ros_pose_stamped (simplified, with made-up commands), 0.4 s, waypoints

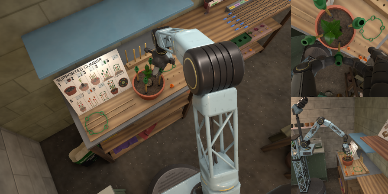R 739 -143 1110, -3 -1 -100, 51 -86 -1, 19, tips 0 -24 159, 30 94 176, 0 18 161, -30 95 176. Base. Camera 209 182 2051, 40 -16 -90, -44 -90 -3
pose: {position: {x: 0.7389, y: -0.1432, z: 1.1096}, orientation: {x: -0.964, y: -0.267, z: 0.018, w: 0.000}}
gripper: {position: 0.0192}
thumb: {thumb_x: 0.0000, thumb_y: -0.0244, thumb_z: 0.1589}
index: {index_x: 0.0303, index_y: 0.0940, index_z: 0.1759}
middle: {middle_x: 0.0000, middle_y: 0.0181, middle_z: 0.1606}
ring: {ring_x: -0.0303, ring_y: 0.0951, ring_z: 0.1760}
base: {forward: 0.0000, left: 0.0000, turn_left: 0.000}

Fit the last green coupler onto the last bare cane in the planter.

pose: {position: {x: 0.7385, y: -0.1427, z: 1.1035}, orientation: {x: -0.964, y: -0.267, z: 0.011, w: -0.001}}
gripper: {position: 0.0043}
thumb: {thumb_x: 0.0000, thumb_y: -0.0085, thumb_z: 0.1498}
index: {index_x: 0.0303, index_y: 0.0941, index_z: 0.1758}
middle: {middle_x: 0.0000, middle_y: -0.0050, middle_z: 0.1467}
ring: {ring_x: -0.0303, ring_y: 0.0960, ring_z: 0.1759}
base: {forward: -0.0004, left: 0.0000, turn_left: 0.000}
